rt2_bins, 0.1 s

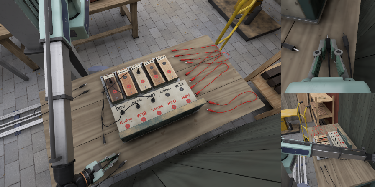R 235 -795 839, 71 41 -57, 50 -86 0, 12. Base. Camera 373 -808 1606, 5 41 -91, 99 -13 -1

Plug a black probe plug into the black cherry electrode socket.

0 127 129 130 128 130 128 254 128 128 128
